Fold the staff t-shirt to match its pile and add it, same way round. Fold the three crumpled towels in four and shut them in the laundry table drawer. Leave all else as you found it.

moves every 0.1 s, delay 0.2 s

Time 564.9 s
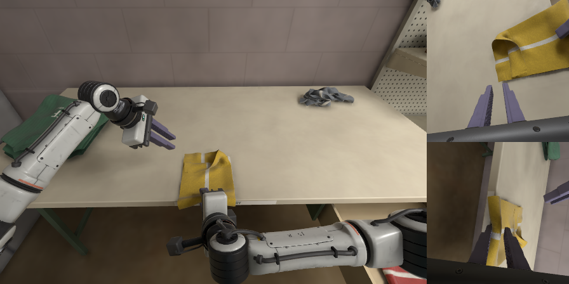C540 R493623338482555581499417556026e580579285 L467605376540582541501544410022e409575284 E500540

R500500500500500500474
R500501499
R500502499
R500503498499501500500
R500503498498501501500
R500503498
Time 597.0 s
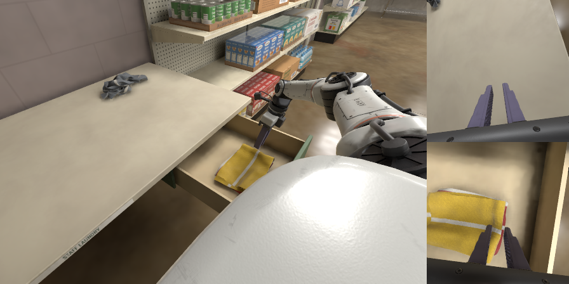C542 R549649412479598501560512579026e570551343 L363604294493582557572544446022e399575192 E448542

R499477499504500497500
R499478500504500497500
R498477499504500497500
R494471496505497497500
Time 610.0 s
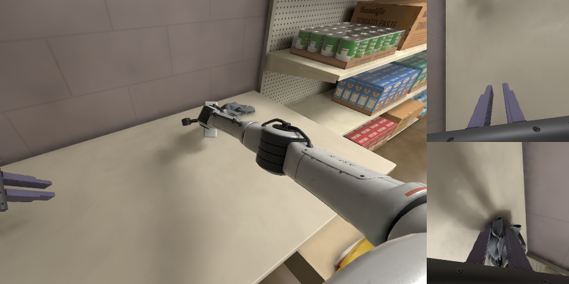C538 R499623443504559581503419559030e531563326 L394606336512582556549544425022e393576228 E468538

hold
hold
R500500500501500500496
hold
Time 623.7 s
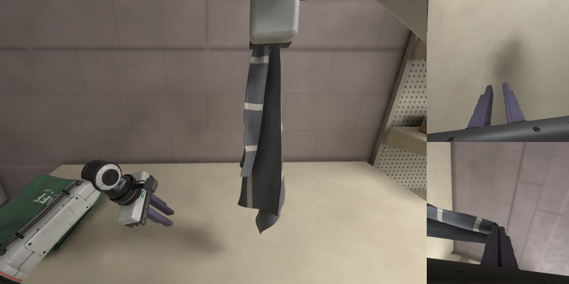C522 R521487353516521597500402521002e576511288 L467612373540582541501544410022e409583282 E500522

hold
hold
hold
hold
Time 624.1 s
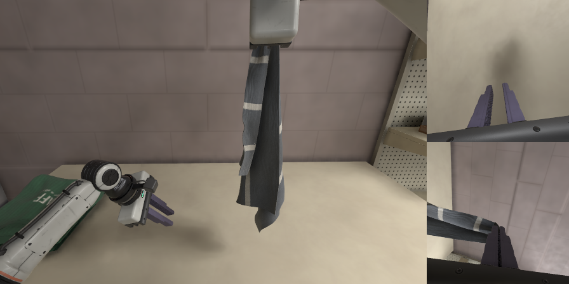C522 R521487353516521597500402521002e576511288 L467612373540582541501544410022e409583282 E500522

hold
hold
hold
hold
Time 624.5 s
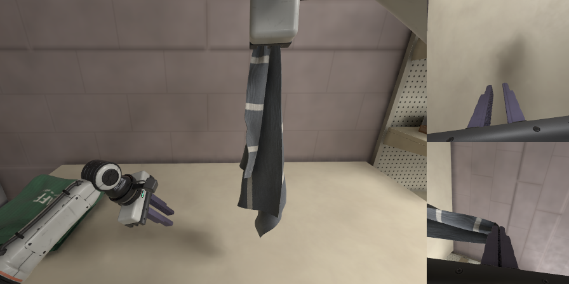C522 R521487353516521597500402521002e576511288 L467612373540582541501544410022e409583282 E500522

hold
hold
hold
hold
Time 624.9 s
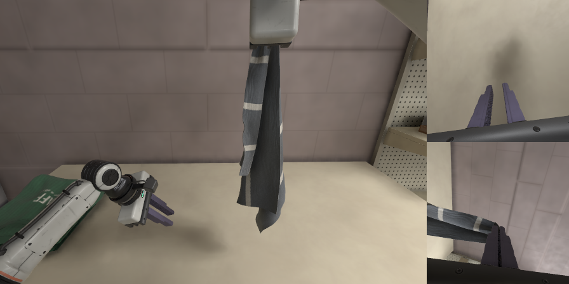C522 R521487353516521597500402521002e576511288 L467612373540582541501544410022e409583282 E500522

hold
hold
hold
hold
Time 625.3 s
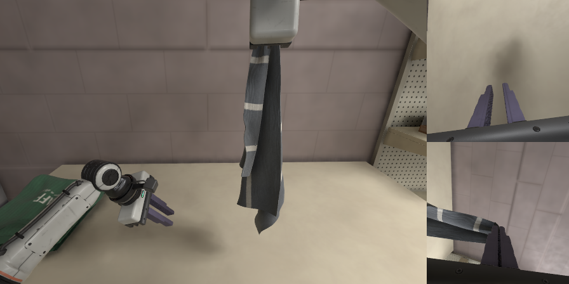C522 R521487353516521597500402521002e576511288 L467612373540582541501544410022e409583282 E500522

hold
hold
hold
hold
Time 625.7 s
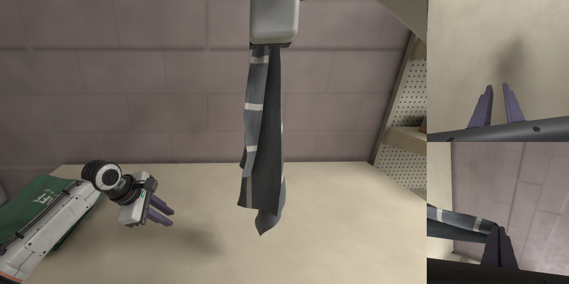C522 R521487353516521597500402521002e576511288 L467612373540582541501544410022e409583282 E500522

hold
hold
hold
hold
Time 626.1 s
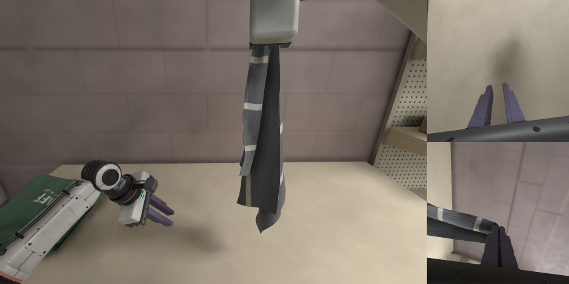C522 R521487353516521597500402521002e576511288 L467612373540582541501544410022e409583282 E500522

hold
hold
hold
hold
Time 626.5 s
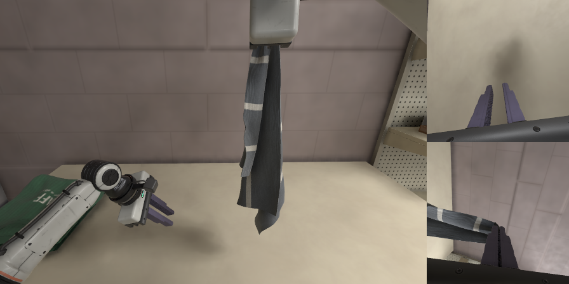C522 R521487353516521597500402521002e576511288 L467612373540582541501544410022e409583282 E500522

hold
R499500500501501507500 L500498496501499497518
R499500500502503514500 L500496492502498494500
R498500500502504516500 L499495491502497492500
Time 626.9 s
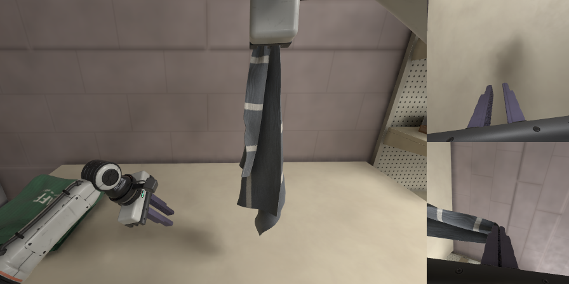C522 R521487353516521597500402521002e576511288 L467612373540582541501544410022e409583282 E500522

R498500500502503516500 L499494492501497492500
R498500501502503517500 L500495491501498492500
R499500501503503517500 L500494491502498492500
R498500500502503516500 L499495491502498493500
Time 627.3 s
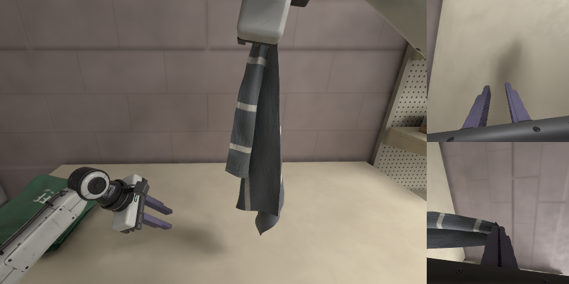C522 R521487353515522596526405517002e573514290 L467610369548575545511546412040e404588275 E500522

R498500500502504516500 L499495492502497493500
R498499500502504517500 L499495491501497492500
R498500500502503517500 L499494491501498492500
R499500500502503516500 L499494492502498493500
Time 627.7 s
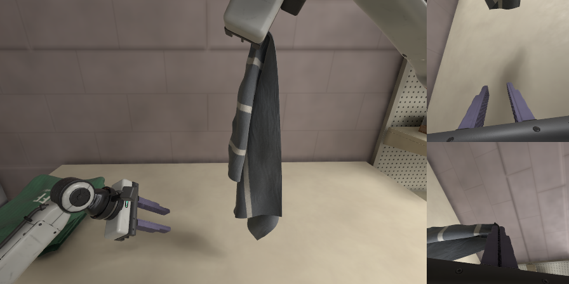C522 R520487353515522596550414512002e571516292 L466607365554568549520547414040e400592269 E500522

R498500500502503516500 L500494492502498492500
R498500500502503517500 L500495491502498492500
R498500501502503517500 L499495491502497493500
R499500500502504516500 L499494491501497493500
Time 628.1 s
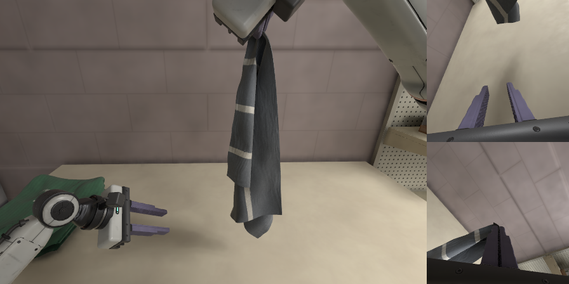C522 R519487354513523596571430507002e568519293 L466605361560560553528546416040e397596262 E500522

R498500500502504516500 L499494491501498492500
R498499500502503516500e496505502 L501495491502498492500
R500500500502503516500 L503495491502497492500
R501500500502504517500 L504495491502497493500
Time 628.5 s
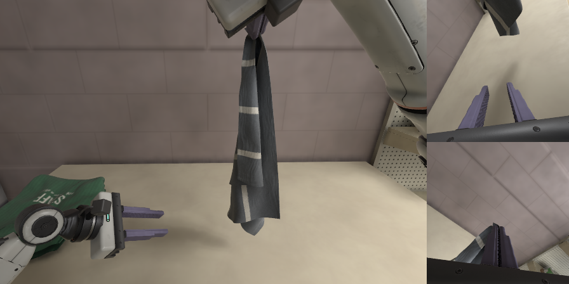C522 R518487354512523596586450501002e566522294 L466602357564552557537544418040e395599255 E500522

R500500500501504517500 L503495490502498493500
R499500500501504516500 L503495490502498492500
R500500500502503516500 L503495490502498492500
R500500500502503516500 L504495490502498492500
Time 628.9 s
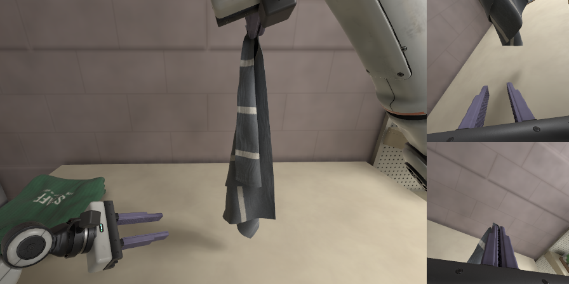C522 R518487354512524596596473495002e563524295 L467600353567542561545542421040e395603248 E500522

R500500500501504516500 L504495491502497493500
R500500500501504517500 L504495491501497493500
R500500500502504517500e497504501 L503495491502498492500
R501500500502504516500 L503495490502498492500
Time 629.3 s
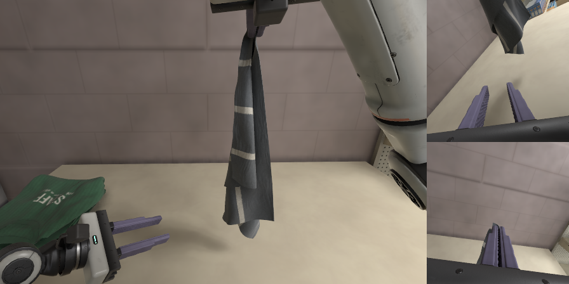C522 R518487354511525596599498489002e560527296 L469598349569533565553538424040e396606241 E500522

R500499500501503516500 L503495490502497492500
R499500500501503517500 L503495490502497493500
R500500500502504517500 L503495490502498493500
R500500500502504516500 L503495490502498492500
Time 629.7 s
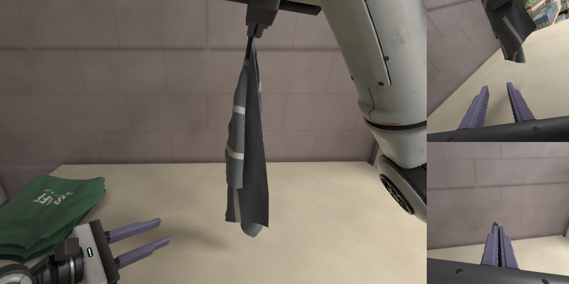C522 R518487354509525596596524484002e558529297 L470596344570523568560534428040e398610233 E500522

R500500500501504516500 L503495491501498492500
R500500500501504516500 L504496492502497493500
R500500500501504516500 L506497493502497493500
R500500500501504516500e498502500 L506498493502498492500
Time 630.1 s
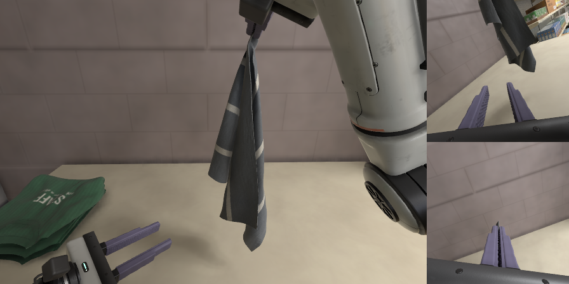C522 R518488354509526596586547480002e555532297 L471593340569513571566528431040e401613225 E500522

R500500500501504517500e502499500 L506498493502498492500
R500499500501504517500e503498500 L506498493502497492500
R500499499501503516500 L507497493502497493500
R500500499501503516500e501500500 L506498493502498493500
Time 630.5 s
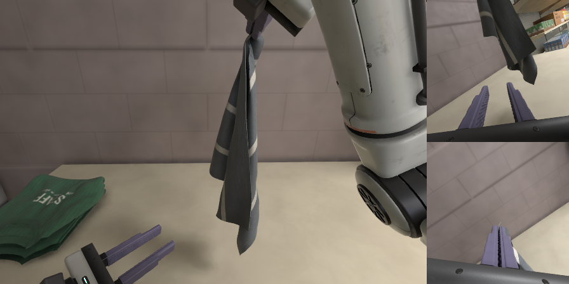C522 R518488354508526596570567475002e554532297 L474593337567503574572522434040e406615219 E500522

R500500500501504517500e502499500 L506498493501498492500
R500500500501504516500e500499500 L506498493501498492500
R500500500501504516500e499500500 L506498493502497493500
R500500500501504517500 L506498493502497493500e511503488
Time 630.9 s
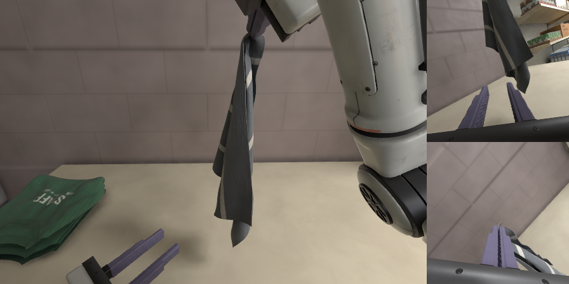C522 R518488354507527596549583473002e554532297 L476592334564493577577514437040e410617213 E500522

R500500500501504517500e498501500 L506497493502498492500e510503489
R500500500501504516500 L506498493502498492500
R500499500501504516500e499500500 L506498493502497493500
R500500500500504516500 L506499493502497493500
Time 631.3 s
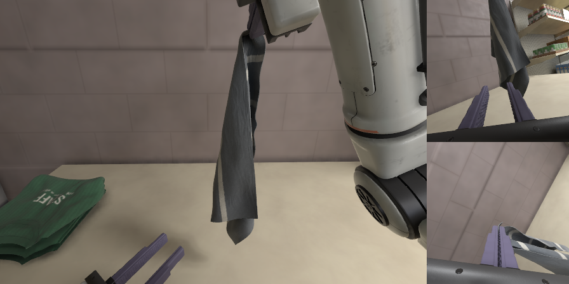C522 R518487354506527596525593472002e553533297 L479590331560484579580507441040e415618208 E500522

R501500500500503515500e498502500 L505498494502498493500e525503487
R500500500501502510500 L502498497501499496500
hold
L500500499
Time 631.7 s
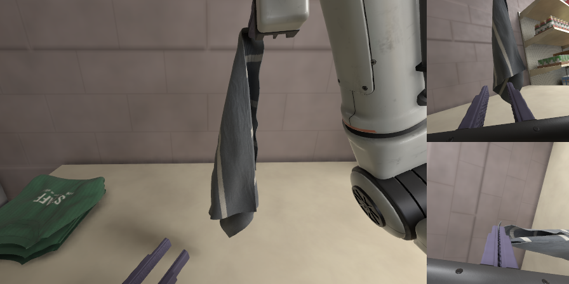C522 R518487354505528596502596472002e553533297 L481590328554476580583500444040e424619203 E500522

R500500500 L500500499500500500500
L500500500
hold
R500500501
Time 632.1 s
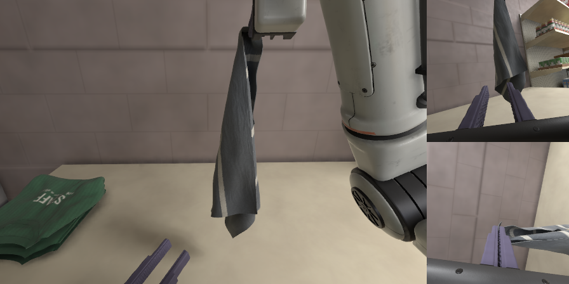C522 R518487354505527596501596473002e553533297 L481590328554476581583500444040e424619202 E500522

hold
R500500501
hold
hold
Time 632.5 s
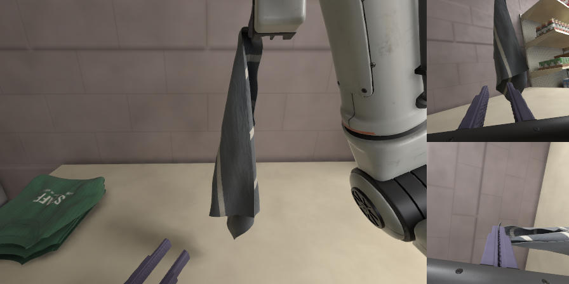C522 R518487354505527596501596473002e553533297 L481590328554476581583500444040e424619202 E500522

hold
hold
hold
hold
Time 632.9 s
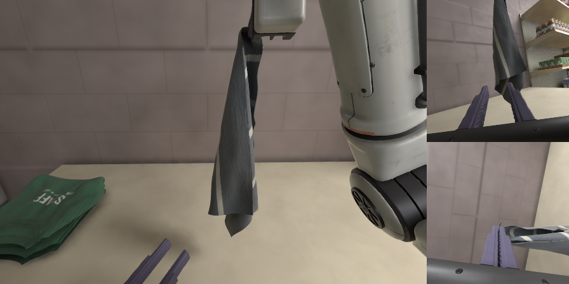C522 R518487354505527596501596473002e553533297 L481590328554476581583500444040e424619202 E500522

hold
hold
hold
hold
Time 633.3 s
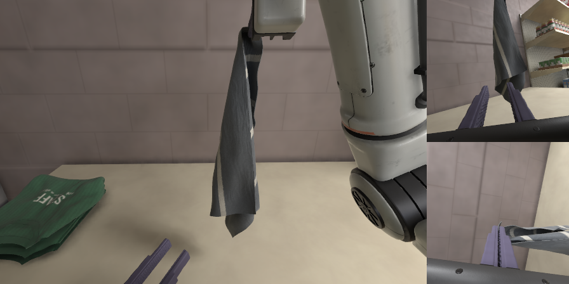C522 R518487354505527596501596473002e553533297 L481590328554476581583500444040e424619202 E500522

hold
hold
hold
hold
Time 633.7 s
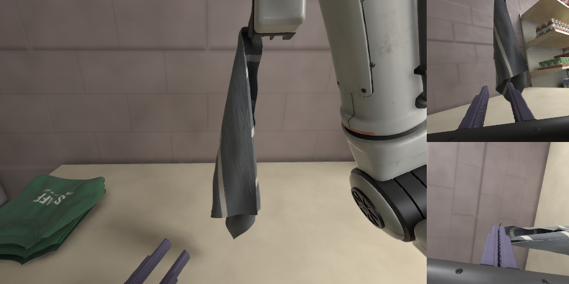C522 R518487354505527596501596473002e553533297 L481590328554476581583500444040e424619202 E500522

hold
hold
hold
hold
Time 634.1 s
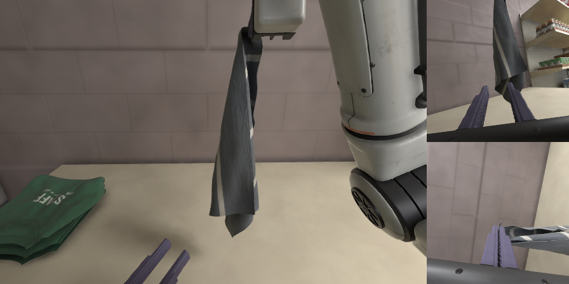C522 R518487354505527596501596473002e553533297 L481590328554476581583500444040e424619202 E500522

hold
hold
hold
hold
hold
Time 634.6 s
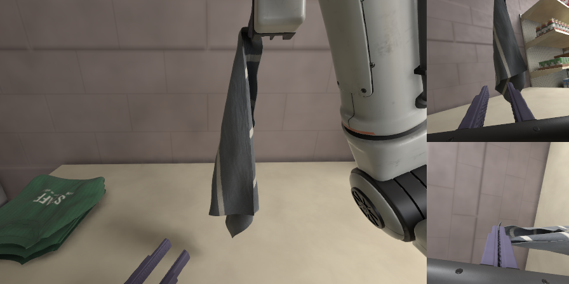C522 R518487354505527596501596473002e553533297 L481590328554476581583500444040e424619202 E500522

hold
hold
hold
hold
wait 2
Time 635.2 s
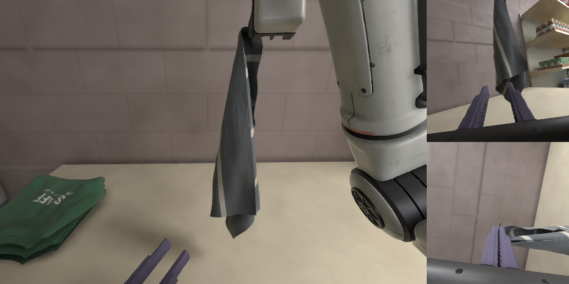C522 R518487354505527596501596473002e553533297 L481590328554476581583500444040e424619202 E500522

hold
hold
Le498500501
Le491499503
Le485498504
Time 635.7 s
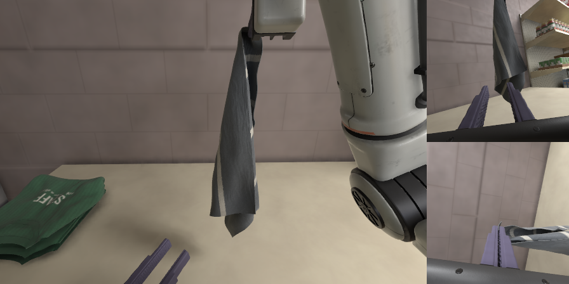C522 R518487354505527596501596473002e553533297 L481590328554476581583500444040e423619202 E500522

Re506495500 Le488498504
Re515489499
Re521485498
Re521486498
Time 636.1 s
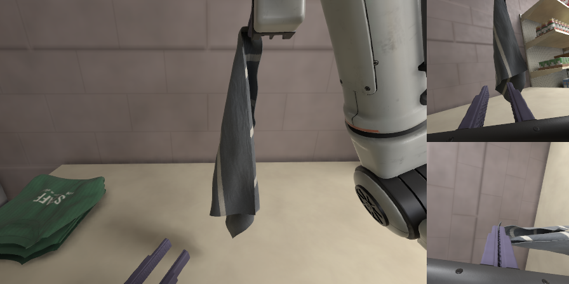C522 R518487354506527596501596473002e556531297 L481590328554476581583500444040e419618204 E500522

R499498503500501500500e516485497 L502498503500499500500e501499503
R499495509501503500500e507487497 L505495507501497500500e497501511
R498492514502505500500e499490497 L507492511501497499500
R498491516503505500500e494493498 L507492512501497499500
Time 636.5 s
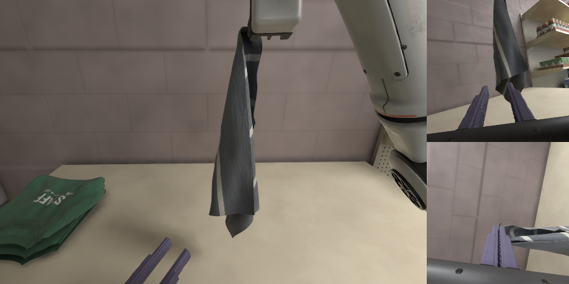C522 R518487355507527596501596473002e562526296 L482589329553476581584500445040e419618204 E500522

R498492515504505500500 L507491511501496500500
R498492515504505500500 L508491511501496500500
R498491515504505500500 L506491511501496499500
R498492514503506500500 L507492511500496499500
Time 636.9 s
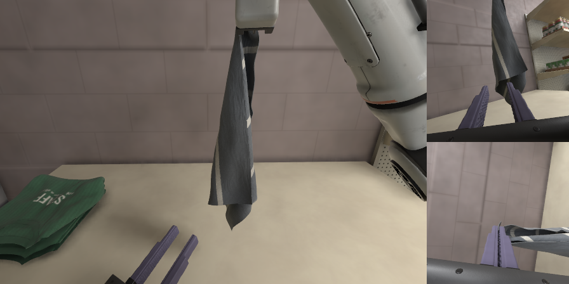C522 R517483363516522596499598478002e559522295 L485585334548474584587500451040e412617217 E500522

R499492514503506499500 L508492511500497500500
R498491515504505499500 L507492512501497500500
R498492515504505500500 L507492512501496500500
R499492514503505500500 L508491511501496500500
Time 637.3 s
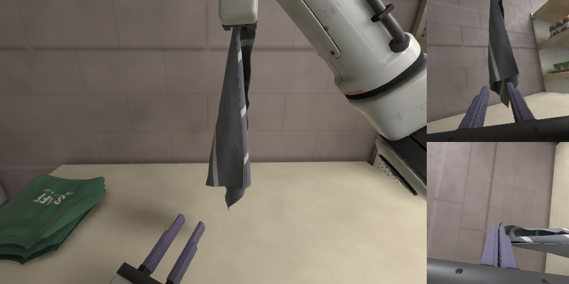C522 R517479369525518595498598482002e553519293 L489581340543472586590500456040e411617227 E500522

R498491514503505500500 L507491511501496500500
R497492514504505500500 L507491511501496499500
R498492514504505499500 L507492511501497499500
R498492514503505499500 L507491511501497500500
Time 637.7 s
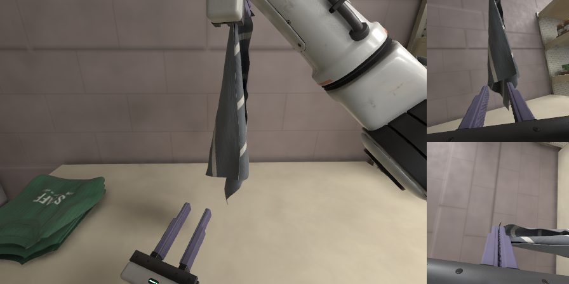C522 R516476376532513594497599487002e547516291 L492577345537471588592500462040e416618234 E500522

R498491514503505500500 L507491511500496500500
R498491514504505500500 L507492511500496500500
R498494511503504500500 L506493508501497499500
R499497505 L503497504
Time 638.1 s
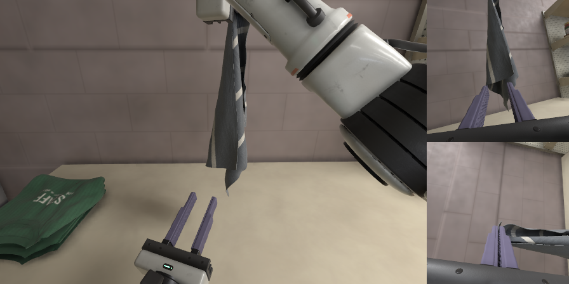C522 R515472382540509591497600492002e538512287 L495573350532470590594500467040e422618240 E500522

L500499501500500500500
L500500500
hold
hold
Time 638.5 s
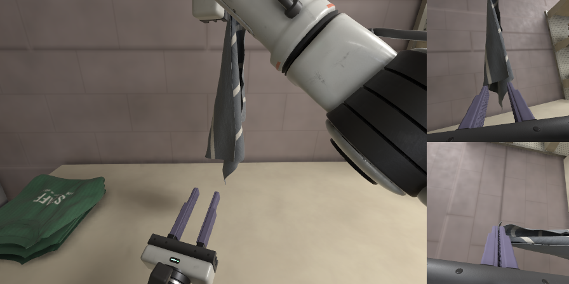C522 R515471384542508591497600493002e535510286 L496572351531469590595500468040e424618241 E500522

hold
hold
hold
hold
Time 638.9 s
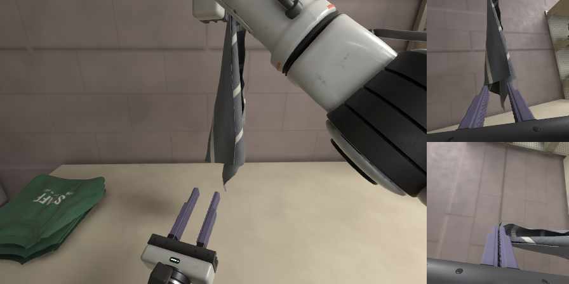C522 R515471384542508591497600493002e535511286 L496572351531469590595500468040e424618241 E500522

hold
hold
hold
hold
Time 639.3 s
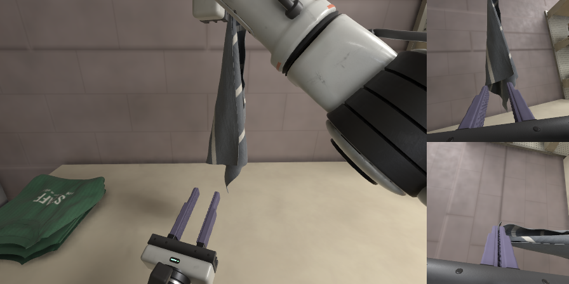C522 R515471384542508591497600493002e535511286 L496572351531469590595500468040e424618241 E500522

hold
hold
hold
hold
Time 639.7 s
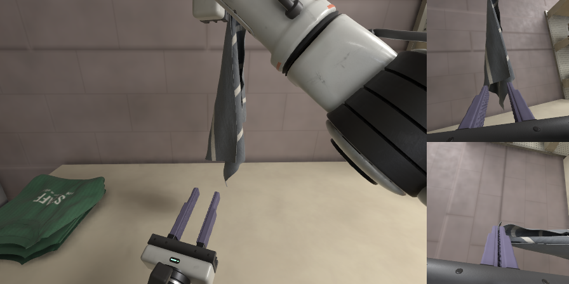C522 R515471384542508591497600493002e535511286 L496572351531469590595500468040e424618241 E500522

hold
hold
hold
hold
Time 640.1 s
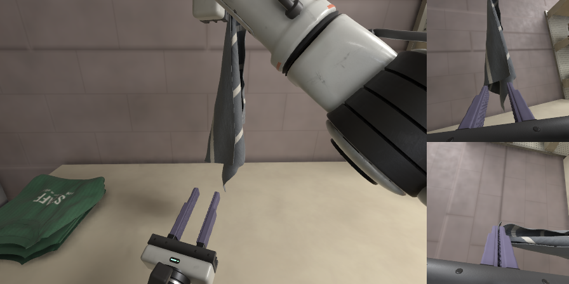C522 R515471384542508591497600493002e535511286 L496572351531469590595500468040e424618241 E500522

hold
hold
hold
hold
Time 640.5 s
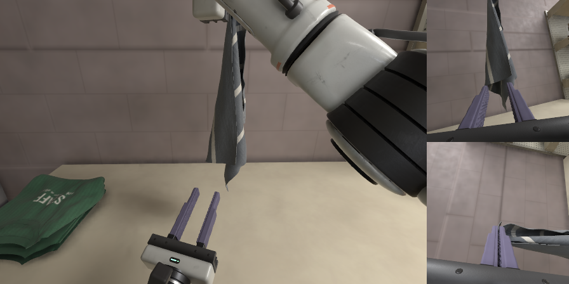C522 R515471384542508591497600493002e535511286 L496572351531469590595500468040e424618241 E500522

hold
hold
hold
hold
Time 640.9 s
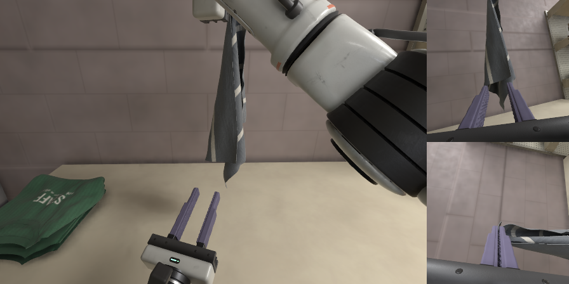C522 R515471384542508591497600493002e535511286 L496572351531469590595500468040e424618241 E500522

hold
hold
hold
hold
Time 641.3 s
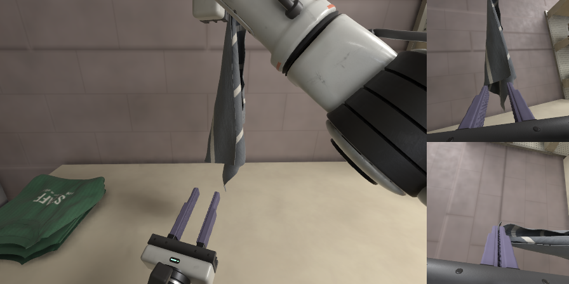C522 R515471384542508591497600493002e535511286 L496572351531469590595500468040e424618241 E500522

hold
hold
hold
hold
